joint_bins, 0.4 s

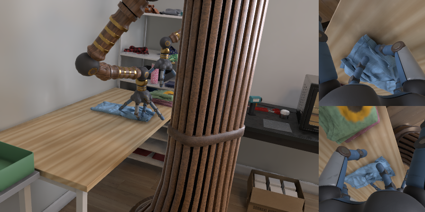R joints 41 86 -127 110 72 -57 -66, 568 -192 963, 0 0 -100, -78 62 0, 43, tips 0 -31 179, 144 0 159, 0 32 179, -146 0 157. L joints 59 40 -128 109 28 -75 19, 418 45 807, 8 -11 -99, -59 80 -13, 32, tips 0 26 178, 144 0 159, 0 -25 178, -145 0 158. Torso joints 557. Base. Camera -981 888 1427, 78 -54 -32, -54 -83 9

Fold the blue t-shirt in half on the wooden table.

128 128 128 128 128 128 128 57 128 128 128 128 128 128 128 128 128 128 128 128 126 127 130 126 130 125 127 30 128 125 126 127 128 129 128 133 126 129 128 130 128 128 128 128
